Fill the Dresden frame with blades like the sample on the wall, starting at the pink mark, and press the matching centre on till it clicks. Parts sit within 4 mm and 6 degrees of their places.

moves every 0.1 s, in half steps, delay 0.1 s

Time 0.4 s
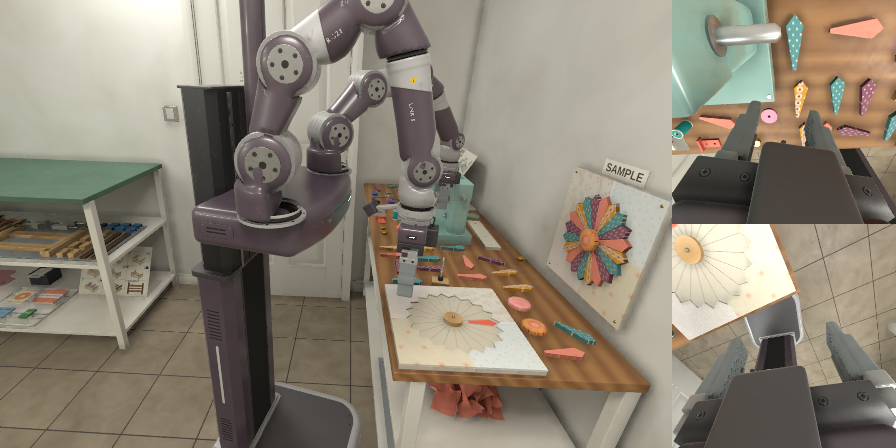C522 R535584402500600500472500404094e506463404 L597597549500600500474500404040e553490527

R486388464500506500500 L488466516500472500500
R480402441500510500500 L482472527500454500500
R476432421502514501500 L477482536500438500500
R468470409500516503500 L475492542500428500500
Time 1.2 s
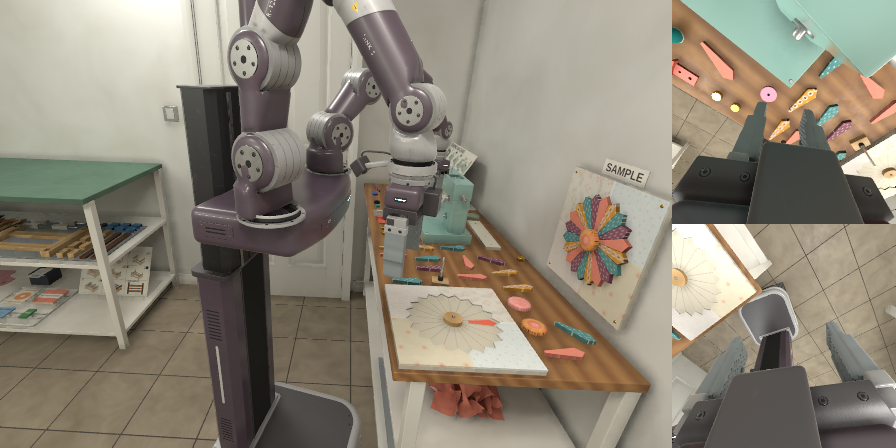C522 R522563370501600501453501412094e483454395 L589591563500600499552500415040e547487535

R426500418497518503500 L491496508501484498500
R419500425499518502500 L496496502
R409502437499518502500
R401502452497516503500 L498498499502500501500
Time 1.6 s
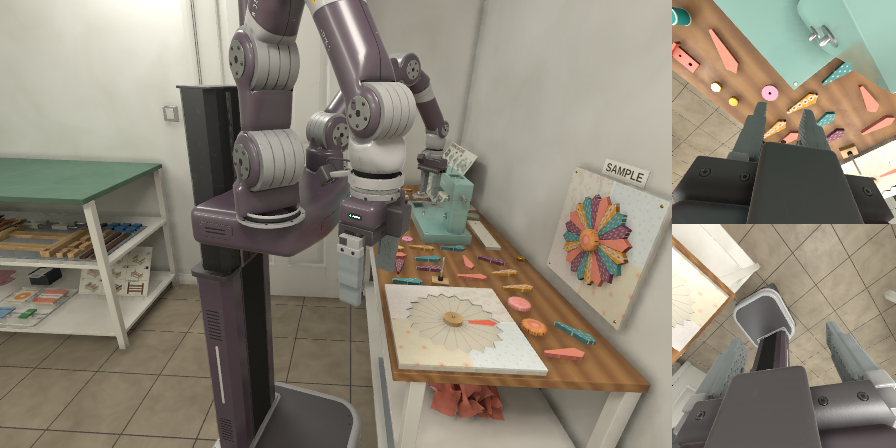C522 R505563354501600501442502419094e478453391 L589591564500600500558500419040e546487535

R396500468497516503500
R394500482499518502500 L498498499500500500500
R392500497499518502500 L497498500
R392500509497518503500
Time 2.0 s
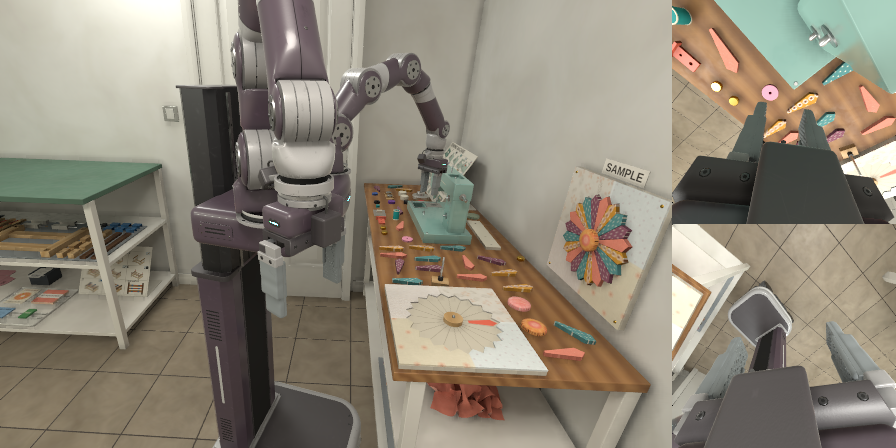C522 R482563350502600501432502427094e471453393 L589591564500600500559500419040e546487535

R401500517499516504500
R414500521500514503500
R433500519500512503500
R456502515500508503500
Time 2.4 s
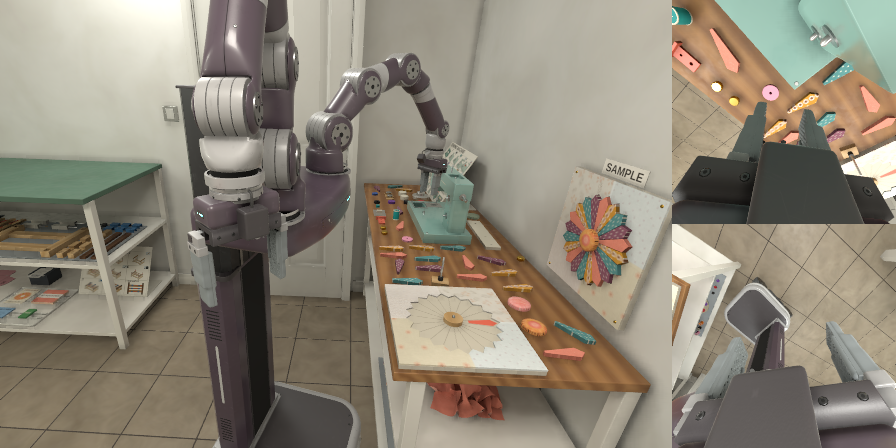C522 R463563355501600500424501435094e467452398 L588591565500600500559500419040e546487535

R475502508500504503500
hold
hold
hold
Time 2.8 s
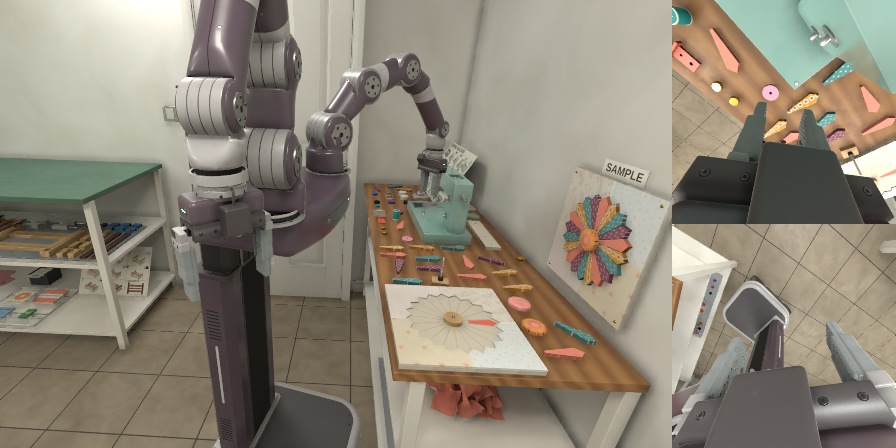C522 R462563356500600500423500436094e467452399 L588591564500600500559500419040e546487535

hold
hold
R495500496 L498496499
hold
hold
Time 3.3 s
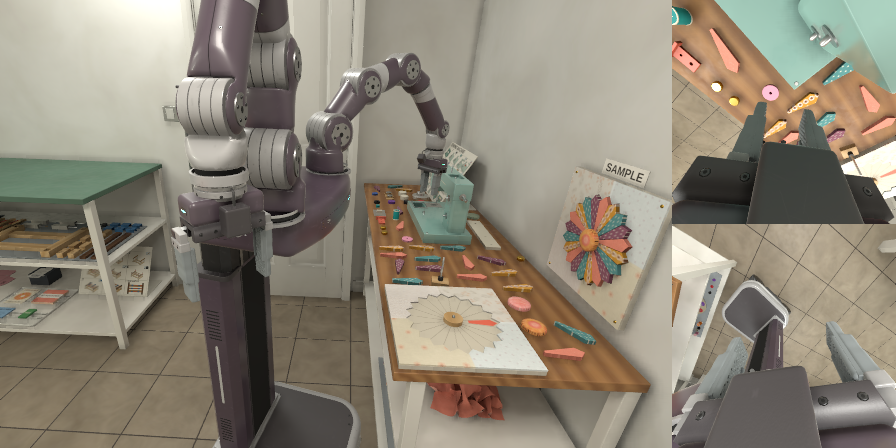C522 R461563355500600500423500436094e467452399 L588591565500600500559500419040e546487535

hold
B500500496
B498498485
B496497470
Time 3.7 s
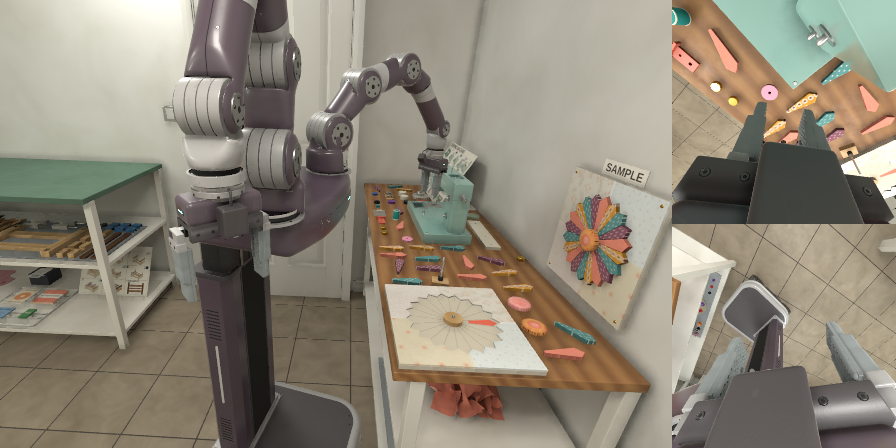C522 R459563356500600500422500438094e465452399 L590591562500600500557500418040e547487533

B495496456
L495496496 B494494445
B493493437
B492493432
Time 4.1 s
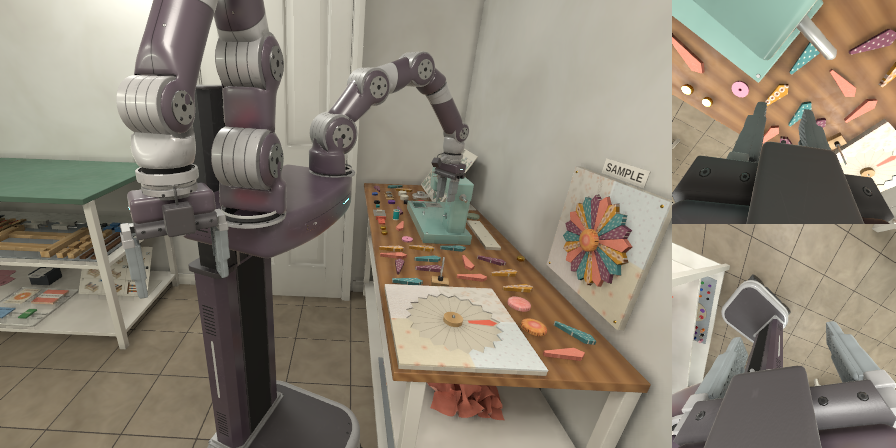C522 R436563357500600500412500453094e453452398 L604591535500600500541500409040e555487517

B492494430
B492494431
R499498502 B493494437
B494494445
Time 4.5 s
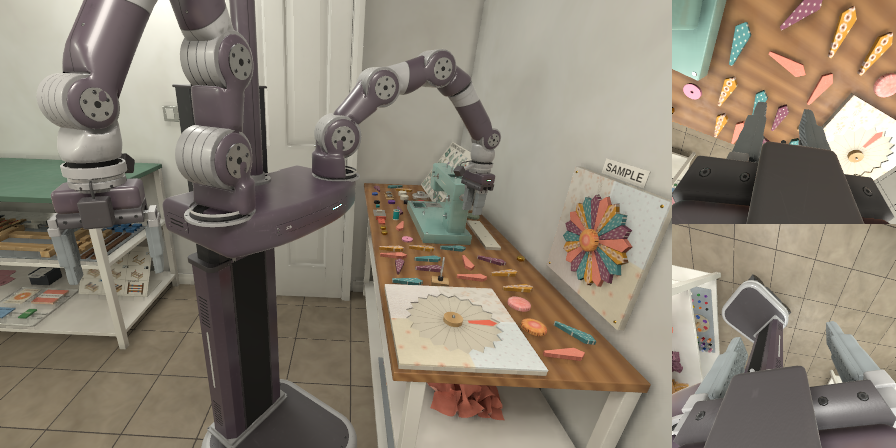C522 R413563364500600500404500472094e437452401 L613591504500600500521500402040e562487496

B495495456
B497497468
B499499483
B500500491
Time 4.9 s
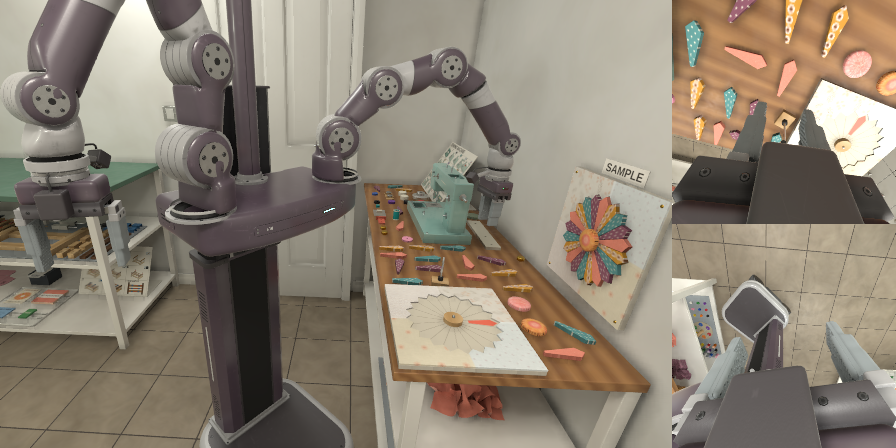C522 R404563367500600500402500480094e430452403 L615591491500600500513500401040e564487485

B501501487
B503502473
B505504458
B507505447
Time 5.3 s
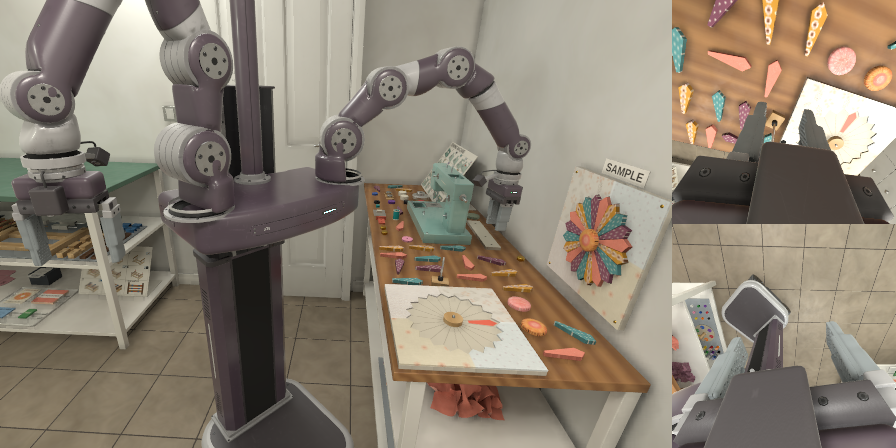C522 R397563373500600500400500490094e427452405 L620591475500600500503500400040e568487476

B508505438
B508506432
B508506429
B508506430
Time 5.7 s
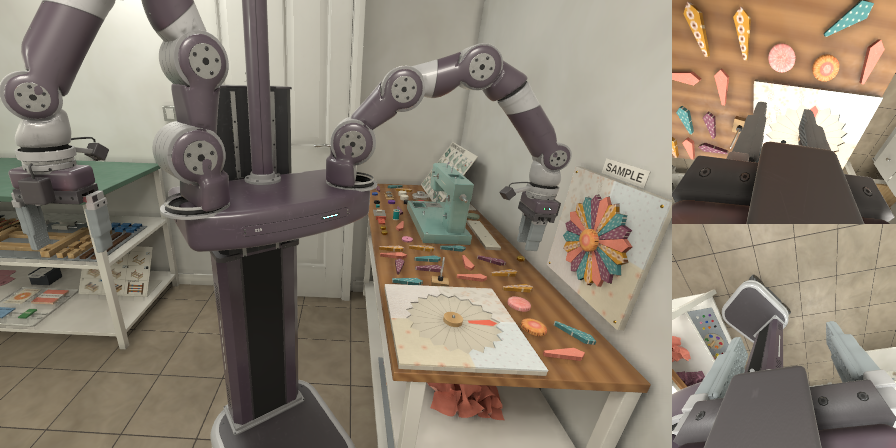C522 R387563386500600500401500511094e422452411 L625591439500600500482500402040e574487452

B508505435
B507505444
B506504454
B504503467
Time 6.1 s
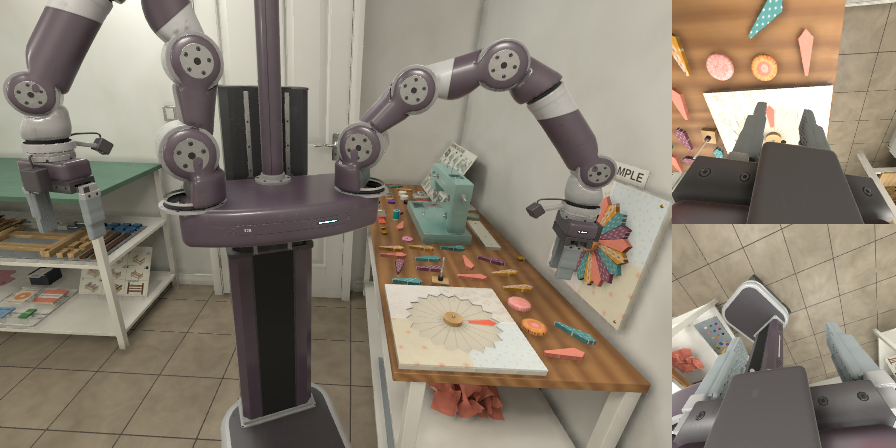C522 R381563396500600500403500526094e419452417 L625591413500600500468500405040e576487430

B502501482
hold
hold
hold
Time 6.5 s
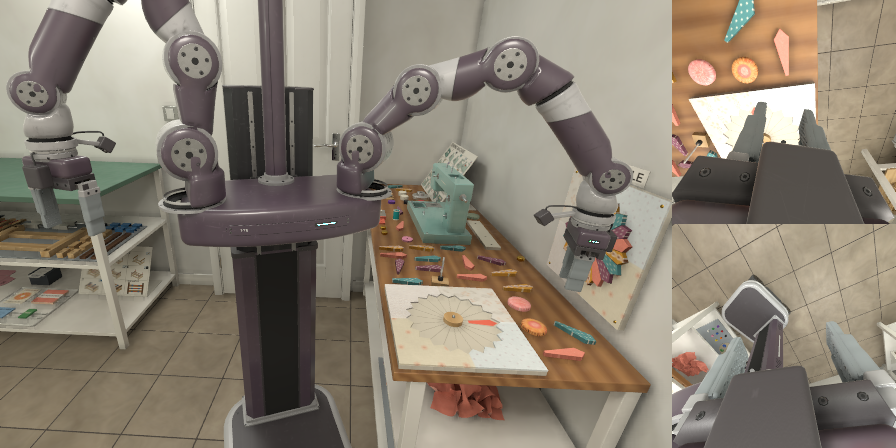C522 R379563399500600500404500529094e419452418 L624591408500600500465500406040e576487427

hold
hold
hold
R497506500e500506500 L497504500e500506500
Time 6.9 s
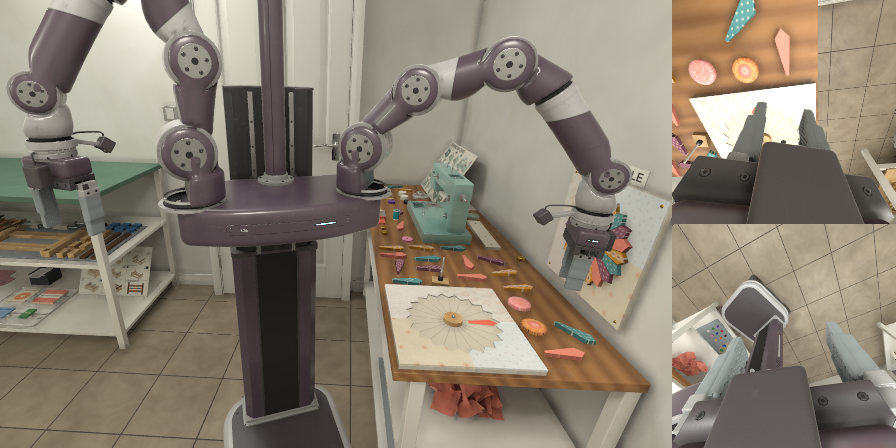C522 R379563399500600500404500529094e419452418 L624591408500600500465500406040e576487427

R497520500e500520500 L497518500e500520500
R499534502e502534501 L499532502e500534500
R500544500e498542499 L500542500e500544500
R500552500e491544495 L500550500e504548498
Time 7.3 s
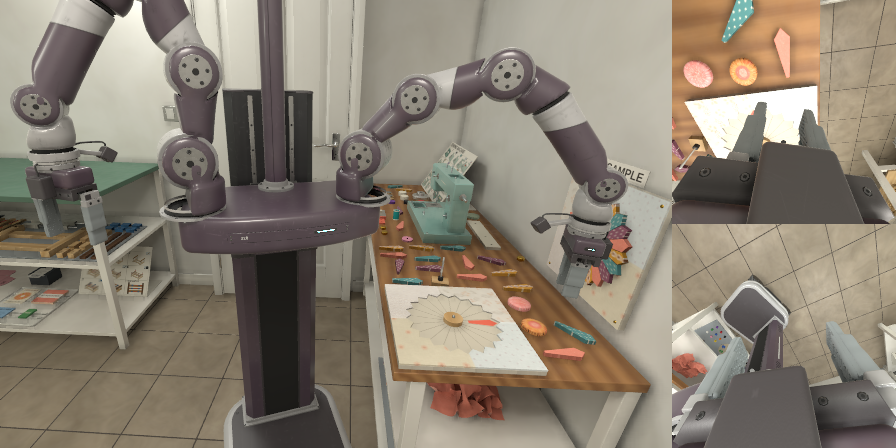C522 R379572399500600500404500529094e418458418 L624600408500600500465500406040e576494427

R497548500e494542498 L497546500e503544500
R497542500e500542500 L497542500e500542500
R497538500e503542503 L500538500e500542500
R497540500e502540501 L500538500e500540500
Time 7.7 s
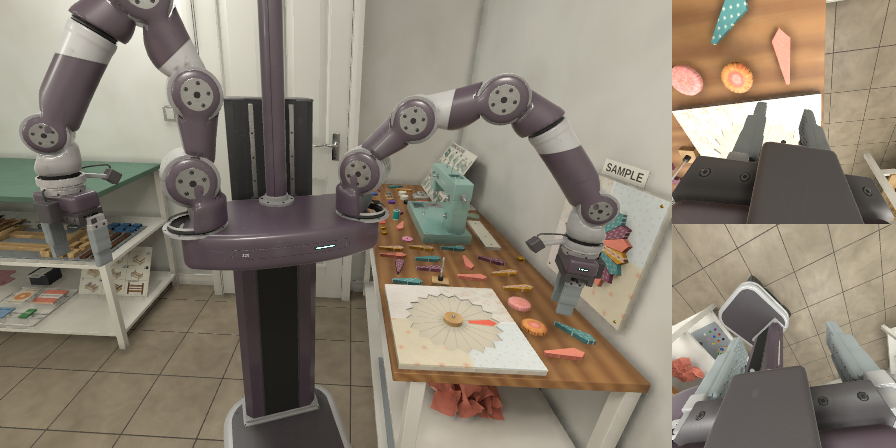C522 R379580399500600500404500529094e417468417 L624608408500600500465500406040e576504426

R499540502e500540500 L499540502e500540500
R499538502e502540501 L497538500e499540502
R497538500e502540501 L500536500e499540502
R498538499e503540503 L500534500e497538500
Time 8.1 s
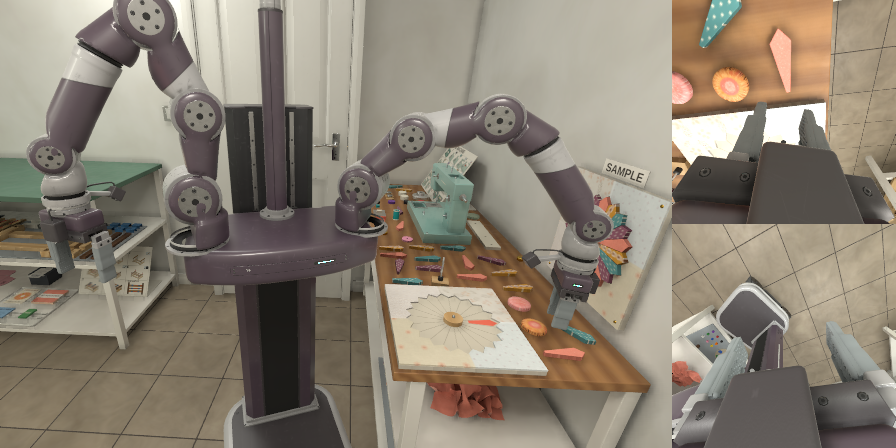C522 R379589399500600500404500529094e417477417 L624618408500600500465500406040e576513426

R500528500e512538505 L499526502e496532502
R499514502e509522505 L497512500e496518502
hold
hold
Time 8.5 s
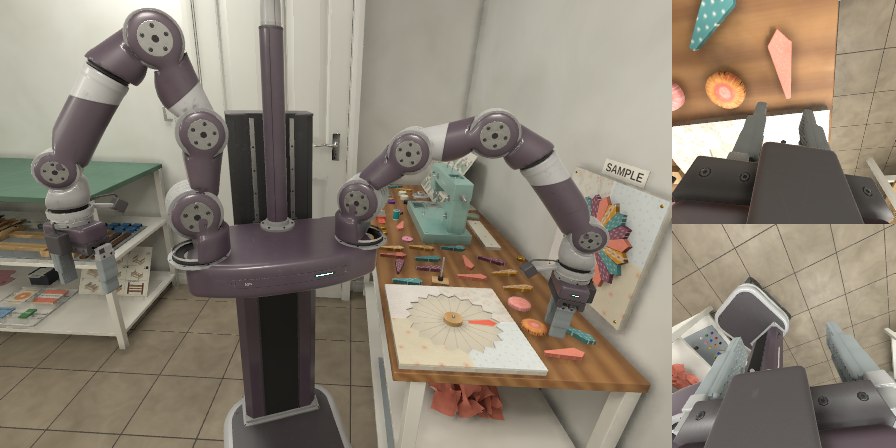C522 R379593399500600500404500529094e419482418 L624621408500600500465500406040e576517427

hold
hold
L506504500500494500500
L513508498500486500500
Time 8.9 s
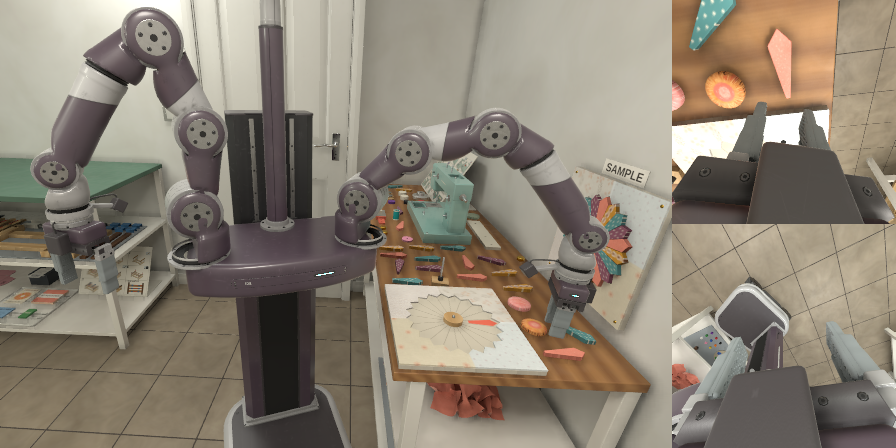C522 R379593399500600500404500529094e419482418 L624621408500600500467500406040e576518427

L524516497500472500500
L534522495500462500500
L534526495500464500500
L528526495500470497500
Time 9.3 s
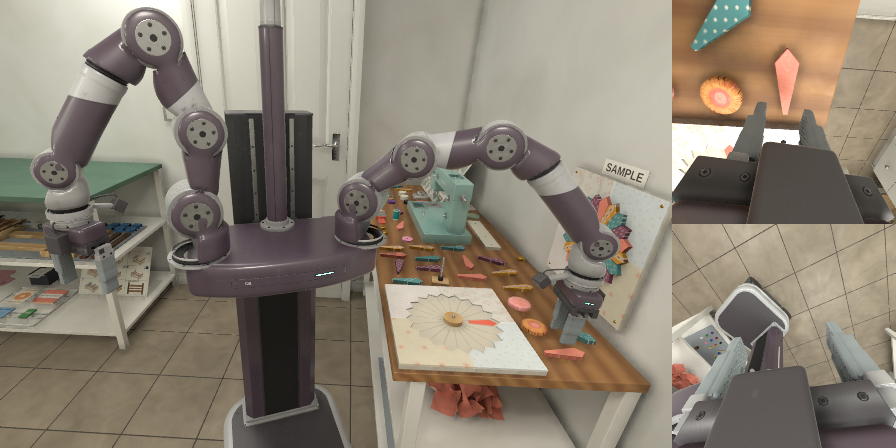C522 R379593399500600500404500529094e418482418 L631626407499600500490500400040e581525426

L515520497500480497500
L506512500
L500504500500498500500
hold
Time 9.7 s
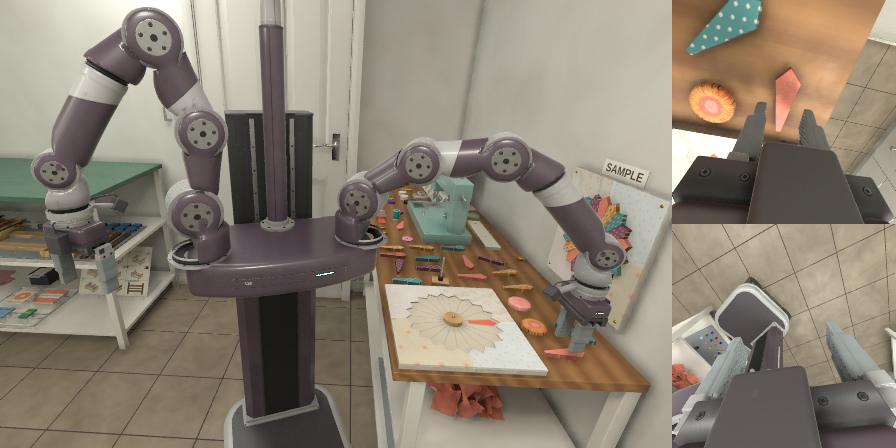C522 R379593399500600500404500529094e418482418 L633630406500600500500500400040e583529425

hold
L496518502498500499500
L493534502
L494532500
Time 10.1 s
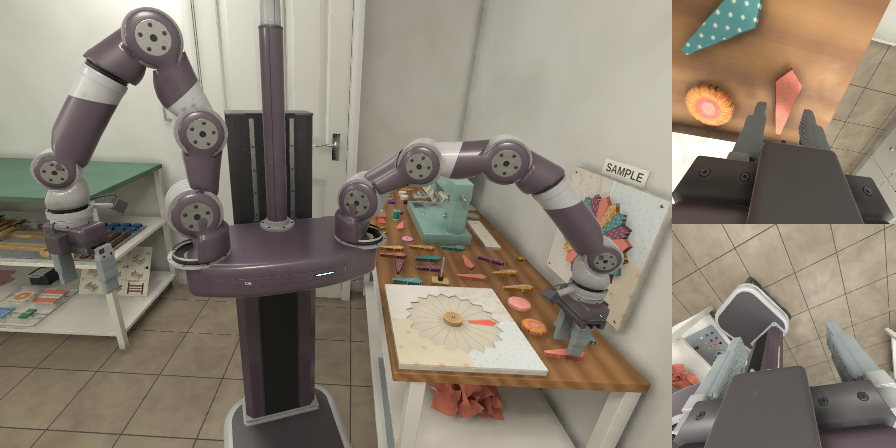C522 R379593399500600500404500529094e418482418 L632635406500600500500500400040e583531425

L497520500
L498508499
L497500500
hold
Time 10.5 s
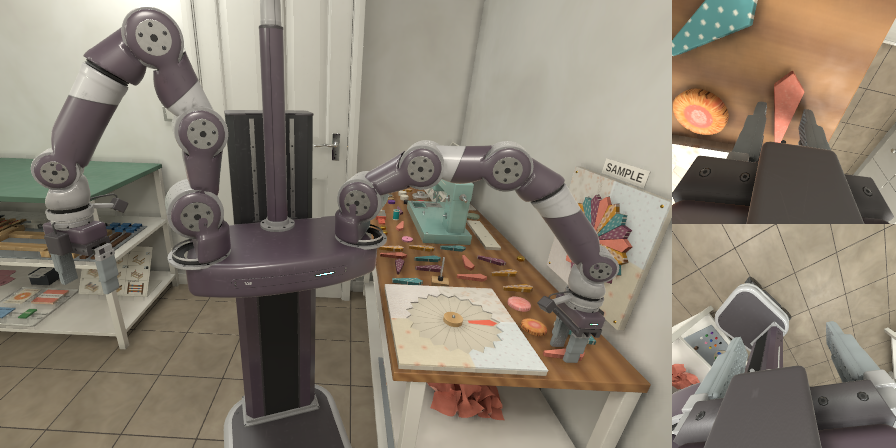C522 R379593399500600500404500529094e418482418 L632637406500600500500500400040e584533425

hold
L499498502500500500479
hold
hold
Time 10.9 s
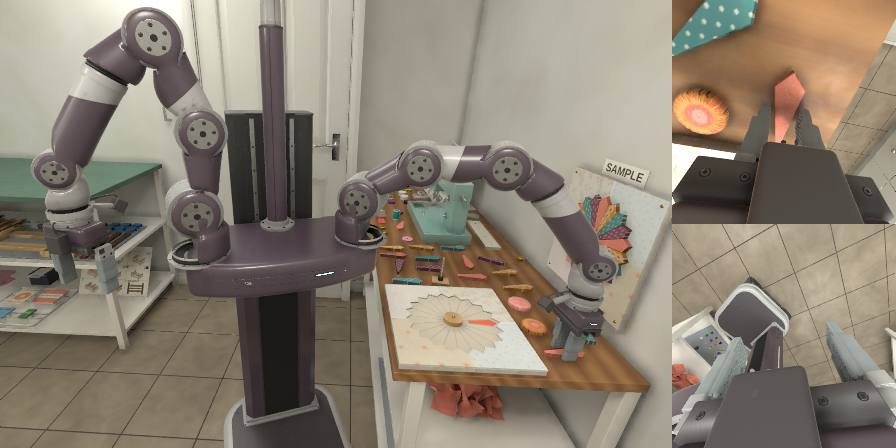C522 R379593399500600500404500529094e418482418 L632637406500600500500500400024e584533425

hold
L498496499
L498486499498500499494
L497474500
L488460508
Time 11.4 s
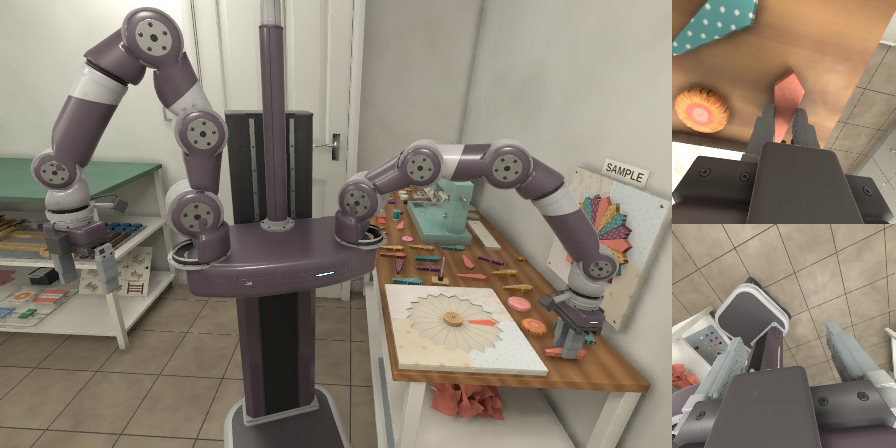C522 R379593399500600500404500529094e418482418 L632633407501600499500499400024e583530425

L474452518502502501500
L455458530
L435468545
L418482556500502500500
